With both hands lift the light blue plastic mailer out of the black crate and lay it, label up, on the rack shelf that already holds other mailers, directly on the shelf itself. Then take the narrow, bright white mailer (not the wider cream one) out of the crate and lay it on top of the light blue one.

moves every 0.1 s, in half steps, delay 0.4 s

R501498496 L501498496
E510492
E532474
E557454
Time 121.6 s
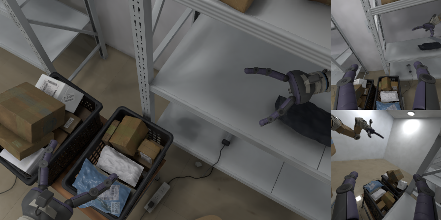C564 R564671351403511479477477595126t500426646i500574647e659667311 L458652297537532587589515456126t500575646i500426647e411665203

E567445
E555456
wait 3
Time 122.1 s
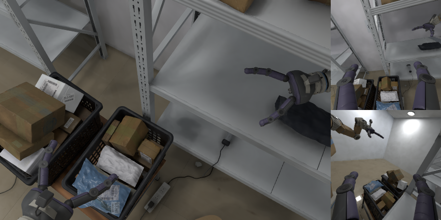C564 R564671351403511479477477595126t500426646i500574647e659667311 L458652297537532587589515456126t500575646i500426647e411665203

hold
hold
hold
hold
L501498498
L503498499
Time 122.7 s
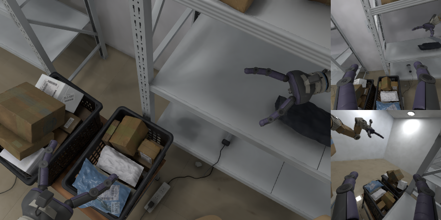C564 R564671351403511479477477595126t500426646i500574647e659667311 L458652297537532587589515456126t500575646i500426647e411665203

L506500501497500501500e497494505
L510504503e498486508
L511506505496502500500e497482505
L511508505494502499500e497480505
L511510505491500500500e496474505
L510514507491498500500e497470507
L508518506488498501500e497468507
L502520505488496501500e497468501
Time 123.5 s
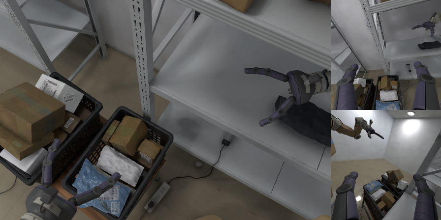C564 R564671351403511479477477595126t500426646i500574647e659667311 L460653299538535586588514455126t500575646i500426647e410661204

L496524505487492498500e497466496
L489526504488490497500e497468492
Re496502503 L481528502487488496500e499468488
L476530499487486496500e502470486
L470532497487482494500e503474484
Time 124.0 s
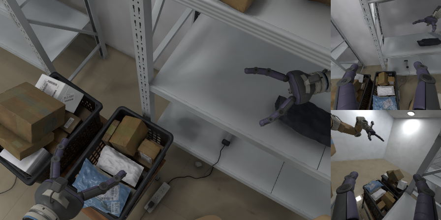C564 R564671351403511479477477595126t500426646i500574647e659667311 L461658301536543583589510456126t500575646i500426647e410653204

L467530495488482492500e504476482
L463532493489480490500e504478478
L460532490490478489500e504486478
L460530490490478489500e502492481
L461528488493480488500e505494480
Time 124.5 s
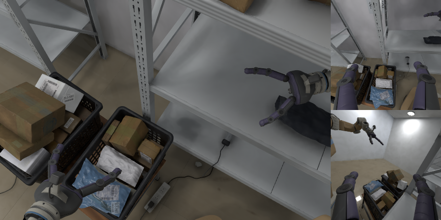C564 R564671351403511479477477595126t500426646i500574647e659667311 L455667302527551582594502467126t500575646i500426647e410645199

L466528488493480488500e503494479
L468524487495482487500e506496483
L472522489495484487500e503500484
L477520489496486489500e502502486
L482518491498488490500e503502493
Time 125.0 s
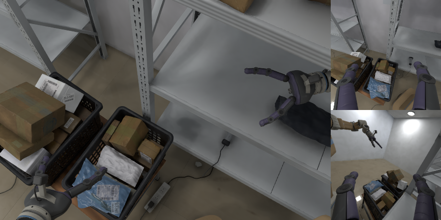C564 R564671351403511479477477595126t500426646i500574647e659667311 L445675300518555582598489485126t500575646i500426647e411643192

L486514491497490492500e501504494
L490508493498492495500e502500496
L494506495499494497500
hold
L500500496499500497500
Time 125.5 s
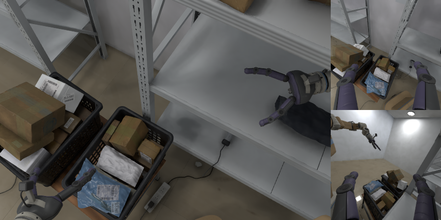C564 R564671350403511479477477595126t500426646i500574647e659667311 L439681298514556582598479498126t500575646i500426647e412644188

hold
L501498498500500500500
hold
R490500497503498499500t500510500i500490500 L501500498497496501500t500489500i500511500
R467508500509492495500t500512500i500488500 L497504501493492501500t500488500i500512500
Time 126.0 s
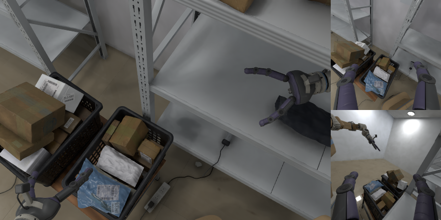C564 R564671350403511479477477595126t500426646i500574647e659667311 L437682298513556582597476502126t500575646i500426647e412644187

R439516502516486494500t500511500i500489500 L494510504488486501500t500489500i500511500
R415524501521480493500t500508499i500490499 L491518509485480504500t500493500i500511500
R402530500527478491500t500506500i500489500 L491520509483476503500t500494500i500511500
R401530494529478490500t500505500i500489500 L491520509481474502500t500495500i500511500
R405530490530480492500t500506500i500488500 L490518506481474502500t500494500i500504500
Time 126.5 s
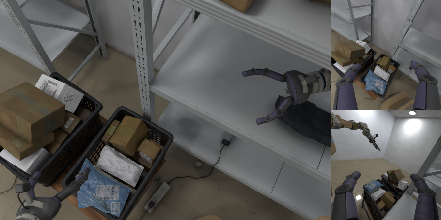C564 R560672351404513476473474593110t500436646i500563647e653667316 L437683298509559580597477506111t500564646i500437647e411641191

R410530488531480495500t500507500i500489500 L492518507481474502500t500493500i500504500
R411530486533480496500t500508500i500489500 L494518508482474500500t500501500
R412530484533482496500t500508500i500495500 L494520508480474499500t500497500i500513499
R411530482533484496500t500508500i500496500 L494520508481474498500i500501500
R416530480532484498500t500508500 L494518508483474498500t500496500e529464569
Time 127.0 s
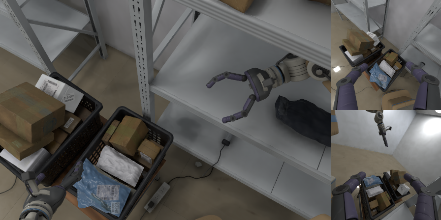C564 R535681350411527463454456577084t500446646i500547647e629660329 L434689301492571570593481530088t500554647i500449647e413629207

R420528477533484500500t500497500i500496500 L497518507484474497500i500495500
R422528474535486501500t500505499i500486498 L496518509484476497500
R423530470536486499500t500503499i500496499 L497520507482476496500
R424528468536486499500t500512499i500490498 L497518507483474494500
R429528468535488501500t500501501i500507501 L498518508485474495500
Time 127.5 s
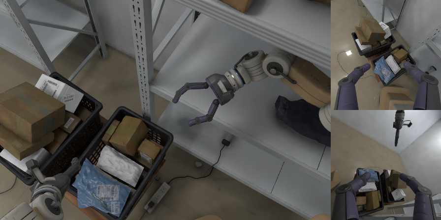C564 R512690346419540458442438553064t500458646i500539647e606655331 L431695303478581554584487553080t500550647i500453647e419620224

R430528466535488501500t500499501 L498518508485476495500
R433528463533488500500 L498518508486476493500
R434526462536490499500 L497516507487476494500
R434528457536490499500 L498516508487476494500
R435528455536490499500i500501500 L498518508486476493500
